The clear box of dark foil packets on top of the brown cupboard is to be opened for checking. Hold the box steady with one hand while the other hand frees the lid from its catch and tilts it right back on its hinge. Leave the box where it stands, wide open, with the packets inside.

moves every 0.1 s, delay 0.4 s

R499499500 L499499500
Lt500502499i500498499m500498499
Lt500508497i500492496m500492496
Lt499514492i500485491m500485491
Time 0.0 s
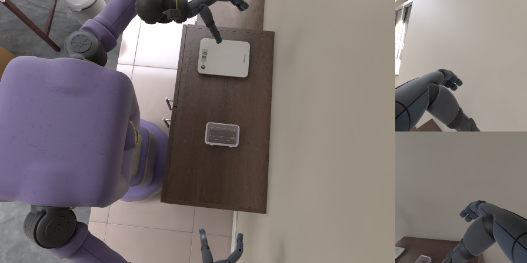C578 R512675213517552584599491486083t517489604i526592607m507592607e436716171 L517638349576545454440523424083t517511604i526408607m507408607e456669411

Lt499516489i500484488m500484489
Lt499513489i500486489m500490492
Lm500492493
hold
Lt501501498
hold
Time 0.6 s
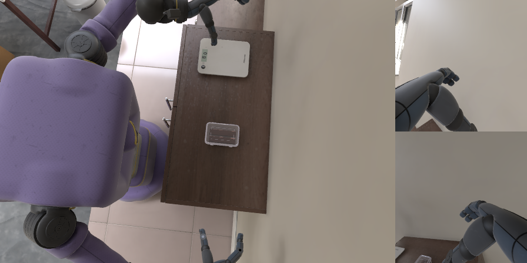C578 R512675213517552584599491486083t517489604i526592607m507592607e436716171 L517639349576545454440523424083t516526596i526393597m507393597e456669411

Rt500498499i500502499m500502499
Rt500492497i500508496m500508496
Rt498486492i500515491m500515491
Rt500484488i500518488m500518488
Rt499487490i500514490m500513490
Rt501493492i500507493m500507493
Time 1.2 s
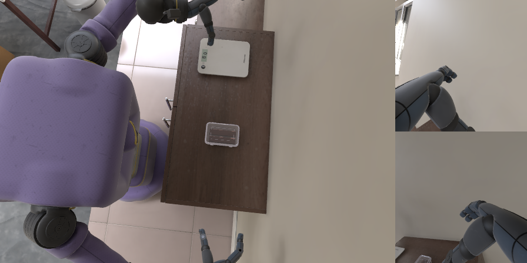C578 R512675213517552584599491486083t517487603i526594605m507594605e436716171 L517639349576545454440523424083t517530590i526387592m507387592e456669411

Rt501496497
Rt501499498
Rt499500499
R499500502t499500499 L498501499502501499500
R499503504500500499500t500500499 L498505496505504498500
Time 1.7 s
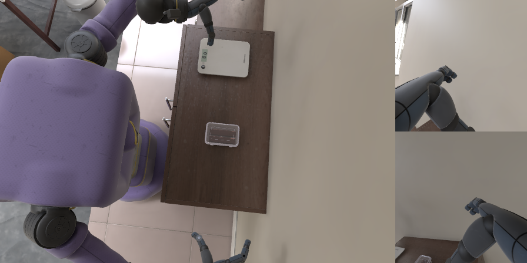C578 R512675213517552584599491486083t516470592i526612593m507612593e436716171 L517639349576545454440523424083t517531590i526387592m507387592e456669411

R500507508 L497511493508507497500
R500510511499501498500 L497516491511509496500
R501512513 L497517490513511495500
R501513513499501498500 L496518489513512495500
R501513513499501498500 L496518489513511495500
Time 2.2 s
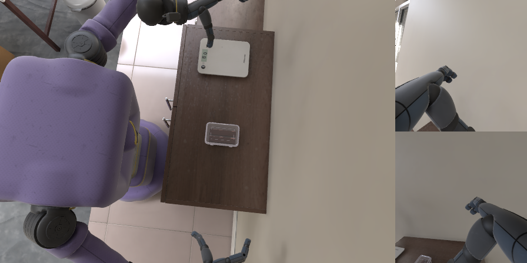C578 R512677214517551584599490486083t516469590i526613592m507613592e436717172 L517641348575546453436530429083t517531590i526387592m507387592e453670413

R501512513499501498500 L496518489513511494500
R501513513 L497518489513511494500
R501513512500501498500 L497519489513511495500
R501513512499501498500 L496518488514511495500
R500512513499501498500 L496518489514511495500
